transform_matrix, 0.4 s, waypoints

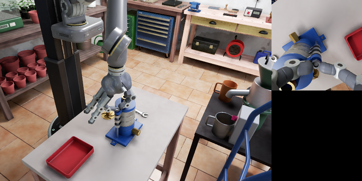R 584 -419 185, 0 0 -100, -63 -77 0, 10, tips 0 -19 157, 30 114 166, 0 15 159, -30 116 165. Camera 889 -949 713, -32 75 -58, 90 42 5
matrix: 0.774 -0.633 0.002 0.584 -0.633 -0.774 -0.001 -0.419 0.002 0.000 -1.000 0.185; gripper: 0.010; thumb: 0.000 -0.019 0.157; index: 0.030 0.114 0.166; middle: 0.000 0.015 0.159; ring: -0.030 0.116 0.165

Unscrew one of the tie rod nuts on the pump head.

matrix: 0.805 -0.593 0.002 0.583 -0.593 -0.805 -0.001 -0.419 0.002 0.000 -1.000 0.184; gripper: 0.015; thumb: 0.000 -0.022 0.157; index: 0.030 0.114 0.165; middle: 0.000 0.016 0.159
